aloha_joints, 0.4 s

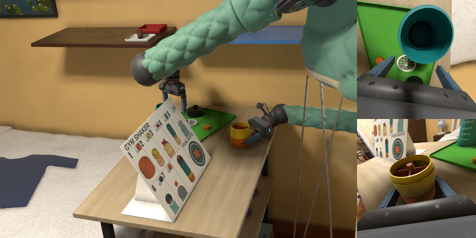R joints -4 6 -23 90 79 -62 92, 550 102 28, 8 96 -28, 100 -8 0, 85. L joints 55 34 -75 73 64 -76 -35, 864 250 103, 0 0 -100, 96 29 0, 108. Torso joints 947. Base. Camera -829 1044 889, 82 -39 -41, -46 -88 -9
[0.957, 0.600, -1.314, 1.273, 1.116, -1.322, -0.616, 0.98, -0.063, 0.104, -0.393, 1.572, 1.373, -1.085, 1.604, 0.77, 0.947, 0.000, 0.000, 0.000]

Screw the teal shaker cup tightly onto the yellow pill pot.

[0.936, 0.653, -1.304, 1.298, 1.120, -1.305, -0.645, 0.98, -0.062, 0.105, -0.396, 1.573, 1.364, -1.084, 1.613, 0.68, 0.946, 0.000, 0.000, 0.000]
